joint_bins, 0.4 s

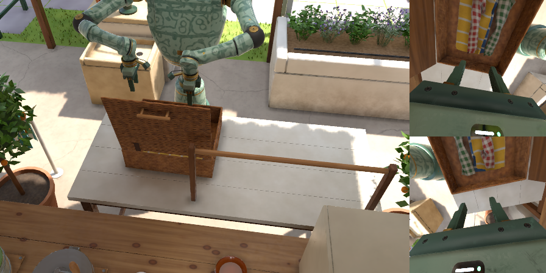R joints 72 44 -81 110 -139 109 120, 402 -186 345, 0 1 -100, 100 0 0, 52. L joints 84 25 -97 93 113 -96 8, 446 92 334, 0 -1 -100, -100 -1 0, 54. Torso joints 600. Base. Camera 1728 342 1474, -67 -10 -73, -14 99 0

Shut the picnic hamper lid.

129 125 127 126 128 129 128 121 127 130 129 128 128 129 126 125 128 130 132 130
